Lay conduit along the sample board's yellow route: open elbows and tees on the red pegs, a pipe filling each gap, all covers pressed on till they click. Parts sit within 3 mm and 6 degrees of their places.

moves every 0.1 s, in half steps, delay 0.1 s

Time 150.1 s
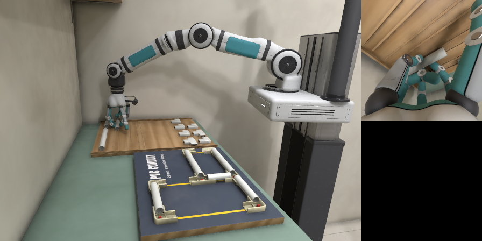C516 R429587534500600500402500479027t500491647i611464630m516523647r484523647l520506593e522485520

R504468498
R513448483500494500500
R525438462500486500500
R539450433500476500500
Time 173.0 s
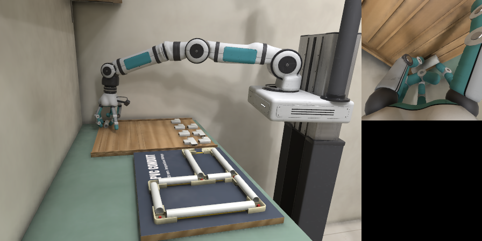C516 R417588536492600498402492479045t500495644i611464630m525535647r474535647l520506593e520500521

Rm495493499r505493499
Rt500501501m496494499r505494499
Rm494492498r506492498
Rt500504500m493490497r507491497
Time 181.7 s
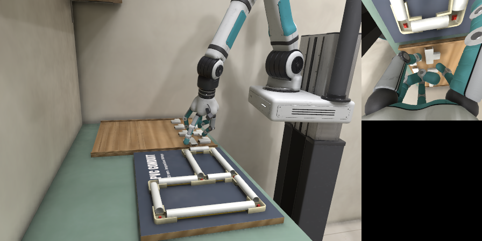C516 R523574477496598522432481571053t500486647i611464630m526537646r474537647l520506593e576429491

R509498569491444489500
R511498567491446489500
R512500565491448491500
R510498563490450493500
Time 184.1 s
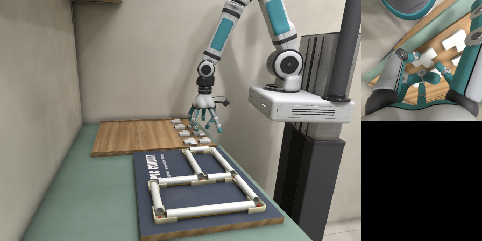C516 R528581513500600500402500480053t500482647i611464630m525534646r475535647l520506593e574428509

R500522502
R502524502
R502520502
R502514502
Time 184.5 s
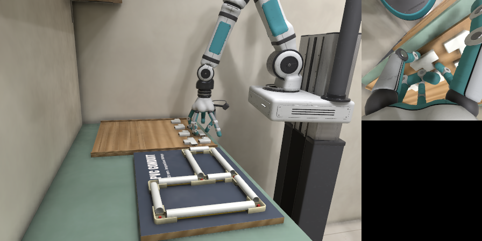C516 R527586513500600500402500480053t500482647i611464630m525534646r475535647l520506593e569430510

R502508502
hold
R502500500
hold
hold
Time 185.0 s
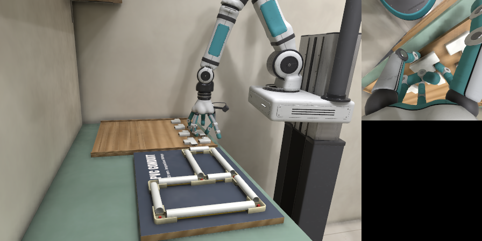C516 R527587513500600500402500480053t500482647i611464630m525534646r475535647l520506593e567431510

Rt500508500m496494500r505493500
hold
hold
hold
Rt500503499m498497500r502497499
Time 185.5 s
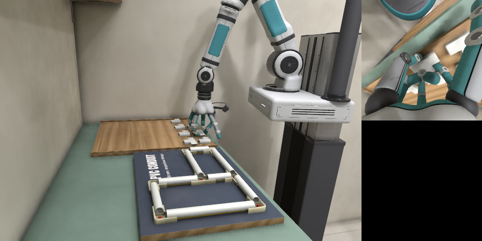C516 R527587513500600500402500480040t500489647i611464630m521529647r479529647l520506593e567431510

Rt500504499m497496500r503496499
Rt500505498m497495500r504495499
Rt500506498m496494500r505495499
Rt500507497m496494498r505494498
Rt500507496m496494497
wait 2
R502486502
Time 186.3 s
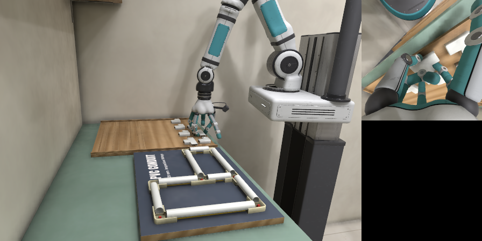C516 R527587513500600500402500480038t500489647i611464630m521528647r480528647l520506593e567431510

R502468498
R499446482500508500500
R497432458500520500500
R495446423500532500500
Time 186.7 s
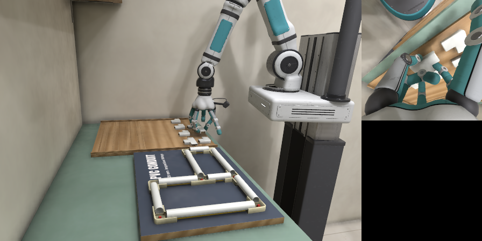C516 R527581511500600500402500482038t500489647i611464630m521528647r480528647l520506593e574428509

R491472395500544500500
R488490383500550500500
R488498381498550500500
R488500381498550500500
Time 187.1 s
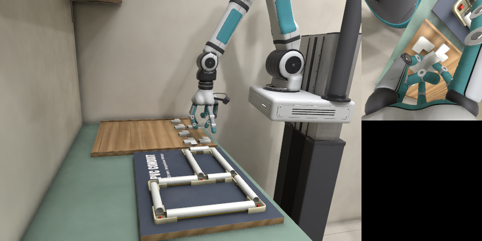C516 R526573490500600501401500513038t500489647i611464630m521528647r480528647l520506593e581426501

R490500381498550500500
R490500381496550500500
R490500383496552500500
R490500383498552500500
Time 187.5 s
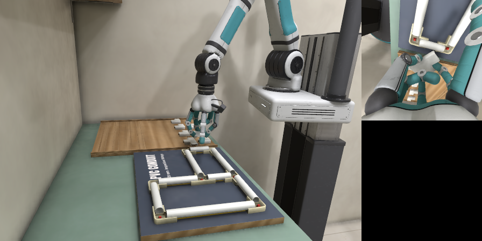C516 R523573460500600501415500553038t500489647i611464630m521528647r480528647l520506593e576429488

R490500381498550500500
R490500381498550502500
R490500383498550502500
R490500383498550500500
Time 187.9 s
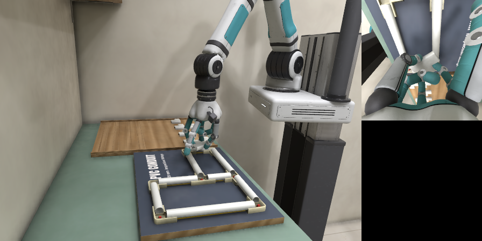C516 R521573437500600501438499579038t500489647i611464630m521528647r480528647l520506593e573433479

R490500387496548500500
R493506403496540500500
R495512425498532500500
R497520456498520502500
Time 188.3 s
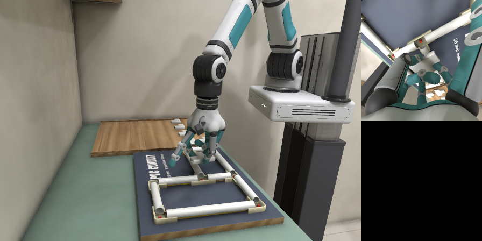C516 R519574412500600500469500595038t500489647i611464630m521528647r480528647l520506593e569441467

R499524480498510502500
R500516494
hold
hold
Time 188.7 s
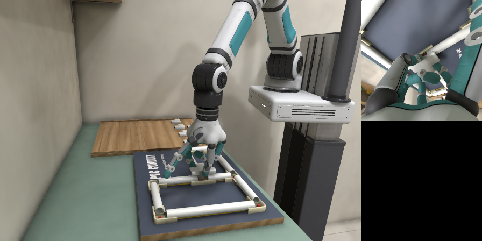C516 R518579405500600500479500598038t500489647i611464630m521528647r480528647l520506593e567445461

hold
R502504502502500500500
R504508502504500500500
R504512502
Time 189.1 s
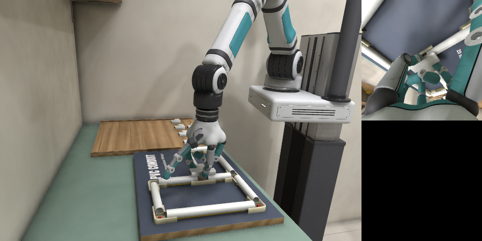C516 R518579406500600501479499598038t500489647i611464630m521528647r480528647l520506593e567446461

R502512502
R502508502
R502506502
hold
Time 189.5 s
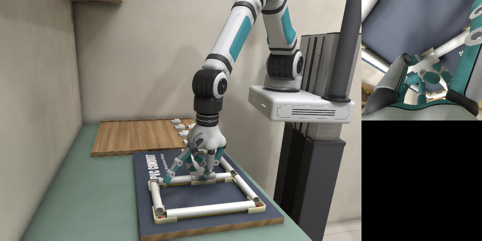C516 R518582406500600502479498598038t500489647i611464630m521528647r480528647l520506593e566447460

R502500502
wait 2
Rt500489499m506509500r494509500
hold
Rt500489498m506508499r494508499
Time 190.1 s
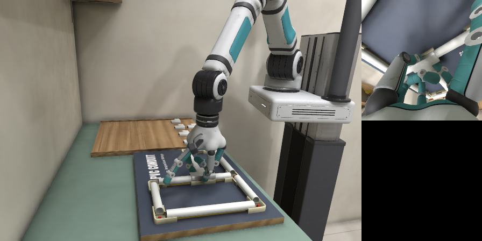C516 R518583406500600502479498598044t500485646i611464630m523531647r478531647l520506593e566448460

Rt500495500m503504500r497504500
Rt500501501m500499500r500499500
Rt500503501
hold
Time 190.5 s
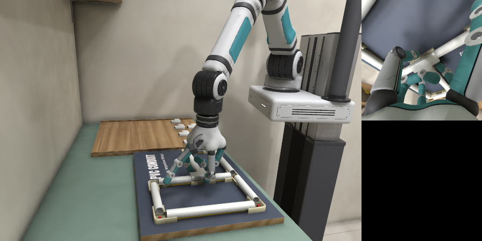C516 R518583406500600502479498598057t500479646i611464630m526536647r474536647l520506593e566448459

Rt500502500m499499500
hold
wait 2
R502484502
R502470500
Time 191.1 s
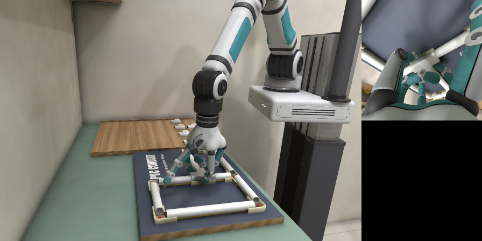C516 R518582406500600502479498598054t500482646i611464630m525535647r475535647l520506593e566448459

R505474488
R508486474498500500500
R506498474
R505506482498500500500
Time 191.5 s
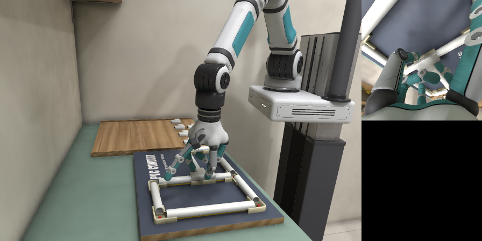C516 R519578402500600501479499598054t500482646i611464630m525535647r475535647l520506593e567446460

R503514492
R502520500
R504526502r500499500
R504528502m501501501r501499501
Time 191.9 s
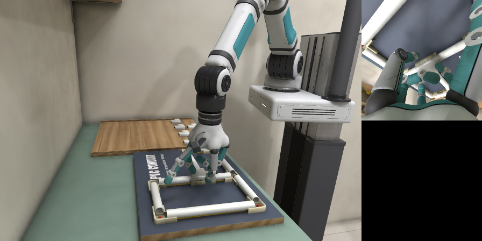C516 R519580400500600501479499598053t500482646i611464630m525534646r475535646l520506593e567448458

R504528502m500501502
R504522502m499501503r502498503
R504504502m498500503r503496503
R504486502m497499503r504495502
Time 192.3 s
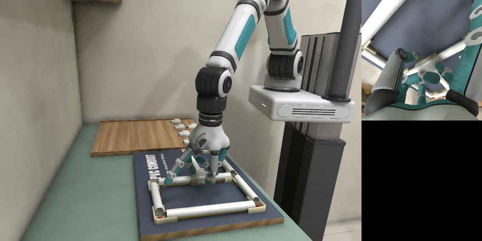C516 R519579400499600503479497598053t500482646i611464630m525534647r475535647l520506593e567448457

R502486502m500500499r499500499
R502490504
hold
Rm501501500r499502500
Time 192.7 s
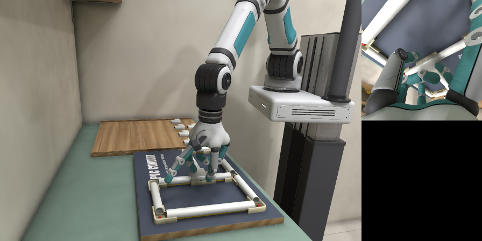C516 R519578400500600501479499598052t500482646i611464630m525534646r475534646l520506593e567447459

R502496506
R500484522498490500500
R501474544498474500500
R499480576500454500500
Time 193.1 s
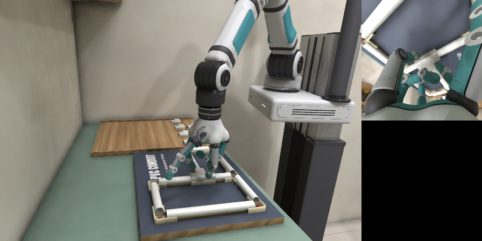C516 R519576403500600500473500596054t500482646i611464630m525535647r475535646l520506593e568445461

R499490604500440500500
R498496616500434500500
R498498616502430500500
R498498616502430500500
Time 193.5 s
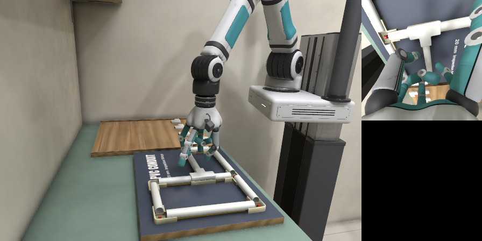C516 R518574426500600499433501575054t500482646i611464630m525535647r475535646l520506593e570438472

R500498616500430500500
R500498616500430500500
R498500616502432502500
R498500614502432502500
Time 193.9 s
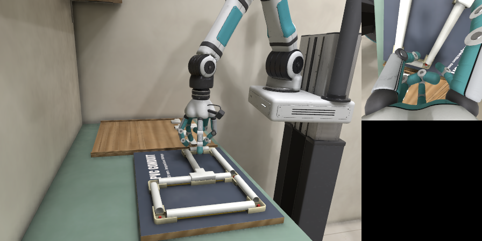C516 R517574451500600499405501530054t500482646i611464630m525535647r475535646l520506593e571432484

R498498614502430500500
R498498616502430500500
R498500614502432500500
R499508596502442500500
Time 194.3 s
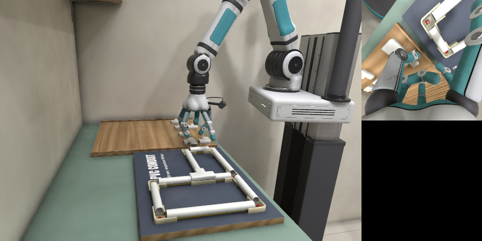C516 R516574476500600499402500478054t500482646i611464630m525535647r475535646l520506593e573429495

R499518574502456500500
R501528546502472500500
R500534524502486500500
R499522510
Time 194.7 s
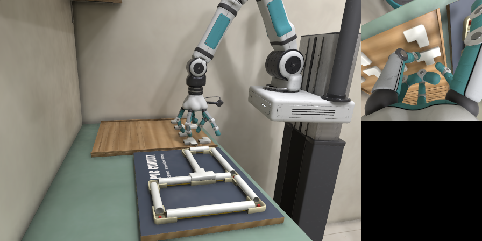C516 R516580491500600499413500450054t500482646i611464630m525535647r475535646l520506593e568431500

hold
hold
hold
Rm508511500r504495500
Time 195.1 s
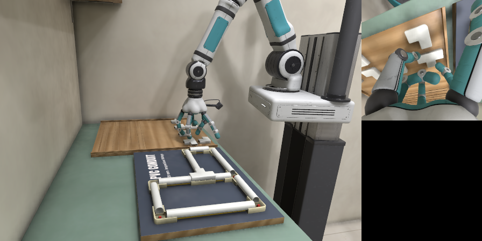C516 R516581491500600500414500450054t500482646i611464630m525535647r475535646l520506593e567431500

hold
Rm507510500
Rr501498500
hold
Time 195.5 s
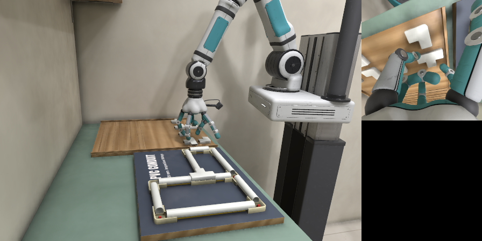C516 R516581491500600500413500450058t500482646i611464630m533545647r478530646l520506593e567431500

hold
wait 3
R502510502
R502522502
R502524502
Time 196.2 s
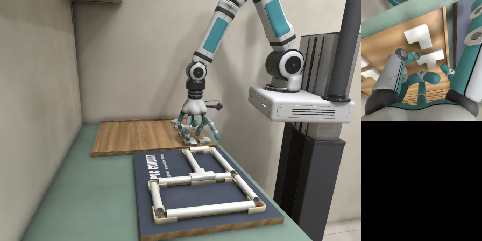C516 R516583491500600500413500450059t500482646i611464630m534546647r478530646l520506593e567432500

R502520502
R502514502
R502506502
R502502502
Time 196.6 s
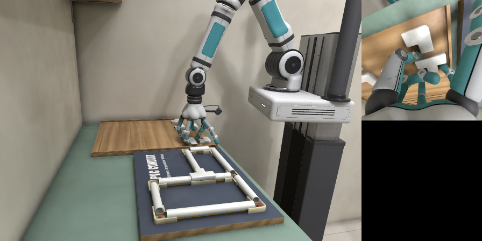C516 R516587491500600500413500450059t500482646i611464630m534546647r478530646l520506593e562434499

hold
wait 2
Rt500508500m495494500r505493500
hold
Rt500507500
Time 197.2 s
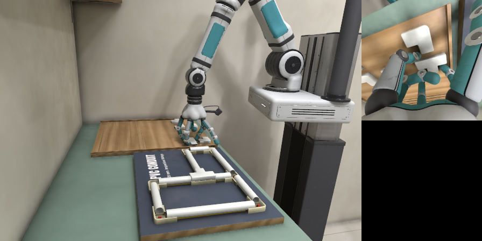C516 R516587491500600500413500450052t500485647i611464630m532544647r480527647l520506593e562434499

hold
Rt500504500m499498500r503496500
Rt500505499m499497499r504494499
Rt500506498m498496499r505493498
Rt500507496m498495499r505492497
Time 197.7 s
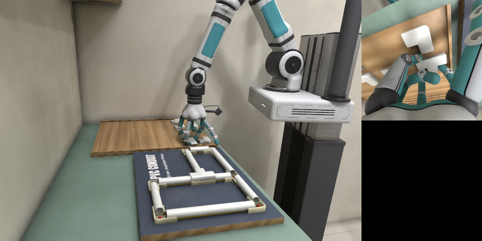C516 R516587491500600500413500450045t500489648i611464630m529541647r482525648l520506593e562434499

Rt500507495m497495499r505491496
Rt500507493m496494499r505490495
hold
hold
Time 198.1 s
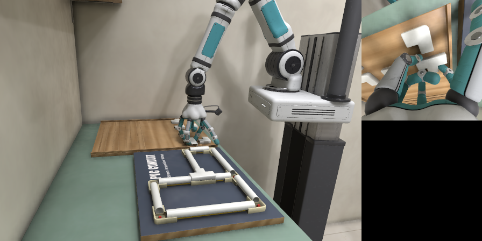C516 R516587491500600500413500450044t500489647i611464630m529540646r483524647l520506593e562434499

R502486502
R504468500
R509444485
R517432463
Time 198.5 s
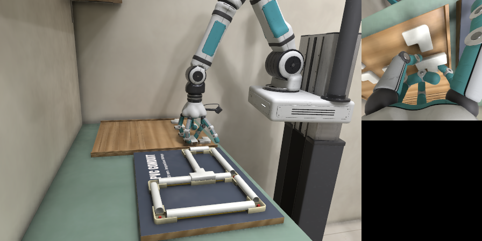C516 R516584491500600500413500450043t500489645i611464630m529539646r483523647l520506593e565433500

R527448432
R537472404
R539490394
R542496393
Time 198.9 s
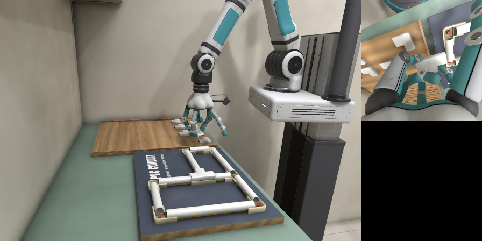C516 R521573476500600500413500450043t500489645i611464630m529539646r483523647l520506593e577428496

R541498395
R541500395498500500500
R540500392
R542500393
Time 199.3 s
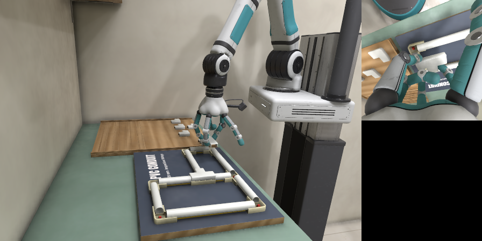C516 R531573449500600501413500450043t500489645i611464630m529539646r483523647l520506593e580429485

R540500392
R539500396
R534506412
R527514432
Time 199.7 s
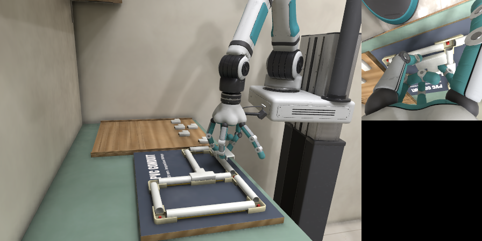C516 R539573429500600501413500450043t500489645i611464630m529539646r483523647l520506593e581431477

R515522459
R507526480
R504518494
hold
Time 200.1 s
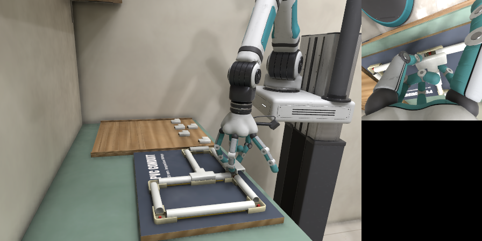C516 R543578418500600500413500450043t500489645i611464630m529539646r483523647l520506593e580435469

hold
hold
R500504502498500504500
R498510502497500508500
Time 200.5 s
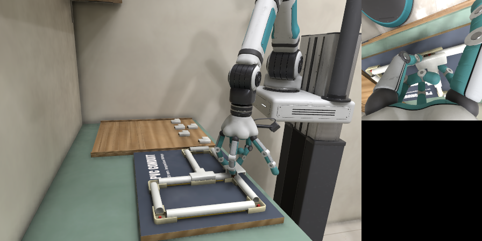C516 R543579418500600500413500450043t500489645i611464630m529539646r483523647l520506593e579435469

R500512500499500508500
R502512500
R502512502
R500508502
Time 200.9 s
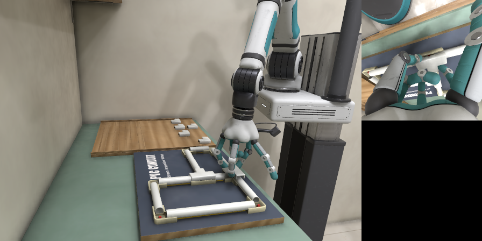C516 R543581418495600499413496450043t500489645i611464630m529539646r483523647l520506593e579436467

R500502502
hold
hold
Rt500493500m508511500r494508500
Rt500489499m509513500r495507499
